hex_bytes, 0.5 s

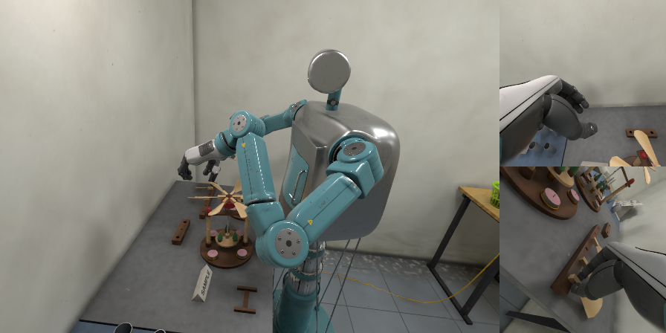R -160 743 1276, -24 97 2, -8 0 -100, 0, tips 15 34 125, 16 56 127, 6 43 74. L -126 356 662, -16 88 44, 94 0 35, 31, tips 15 -23 125, 22 -69 125, 4 -70 125. Base. Camera 784, 3 44 90, 100 -7 0

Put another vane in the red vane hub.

7C77F8738800800800FFF80A86A7D48047B37E18018027BF800800800800800800AAE800800800800800800800800800800800800
